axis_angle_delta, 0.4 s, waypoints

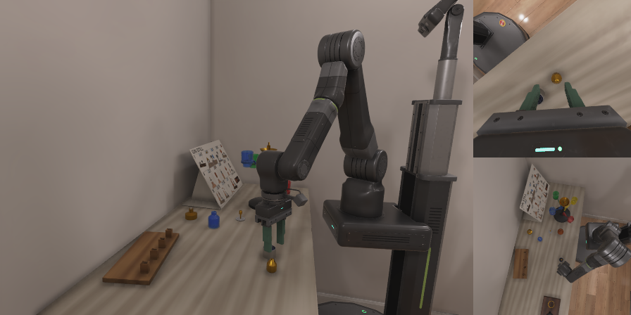R 397 296 79, -5 3 -100, 61 79 0, 50. Base. Camera 447 1009 450, 8 -98 -18, -100 -9 2

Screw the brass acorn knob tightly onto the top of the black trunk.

position: 0.7 1.3 -1.4; rotation: -0.28 -0.49 0.83 5.4; gripper: 4.9
base: 0.0 0.0 0.0
